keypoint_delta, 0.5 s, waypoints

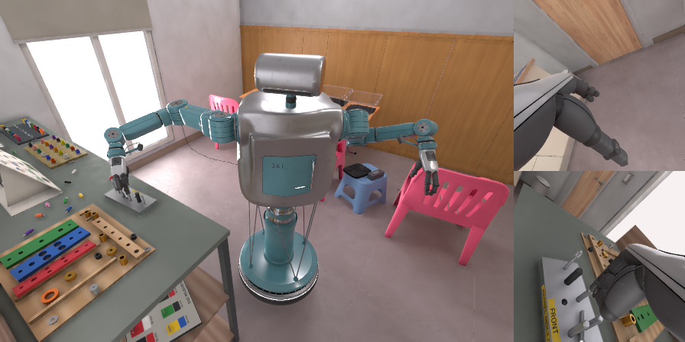R -518 610 777, 7 97 -25, 28 -26 -92, 0, tips 21 44 80, 17 48 125, 6 44 74. L 653 626 827, 0 100 0, -3 0 100, 96, tips 15 12 123, 21 -106 124, 4 -106 125. Base. Camera 676, -1 56 83, 100 1 0

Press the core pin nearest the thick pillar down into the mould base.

R499524502501500501501501501t500500500i500500500m500500500 L500500500 B500500500
